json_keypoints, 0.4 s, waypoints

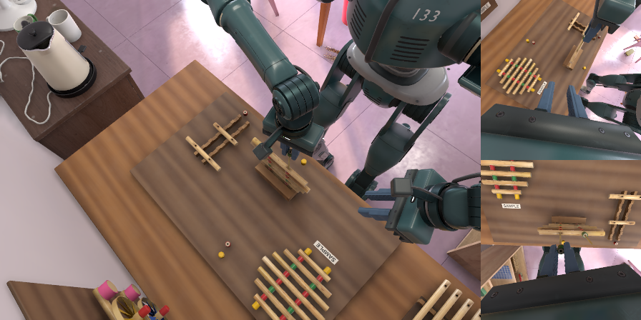R 432 19 1058, 0 0 -100, 26 -97 0, 13. L 431 214 1115, 17 -55 -81, -95 -30 0, 25. Base. Camera 679 217 1721, -21 -36 -91, -72 68 -10
{"right": {"points": [431.7, 19.4, 1178.2, 427.7, 34.9, 1058.2, 436.0, 3.1, 1058.3]}, "left": {"points": [409.7, 280.0, 1213.0, 409.2, 206.7, 1115.3, 452.2, 220.4, 1115.3]}, "base": [0.0, 0.0, 0.000]}

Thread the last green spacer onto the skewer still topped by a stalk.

{"right": {"points": [435.5, 21.0, 1175.4, 433.4, 30.3, 1055.4, 438.5, 10.9, 1055.5]}, "left": {"points": [409.6, 280.0, 1213.0, 409.1, 206.7, 1115.3, 452.1, 220.4, 1115.2]}, "base": [-0.2, 0.0, 0.000]}
